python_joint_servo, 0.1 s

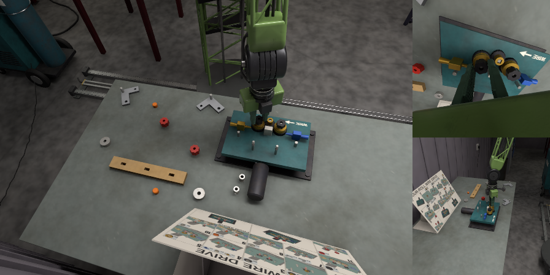R joints 9 50 113 0 18 168, 789 -111 939, 0 0 -100, -4 100 0, 27. Torso joints 816. Base. Camera 1264 -305 1648, -54 3 -84, 20 97 -10
arm.servo_j([0.152, 0.869, 1.970, 0.008, 0.306, 2.937])
arm.gripper.move(0.027)
torso.move(0.816)
base.move(0.000, 0.000, 0.000)

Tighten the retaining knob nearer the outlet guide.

arm.servo_j([0.152, 0.869, 1.970, 0.007, 0.306, 2.948])
arm.gripper.move(0.015)
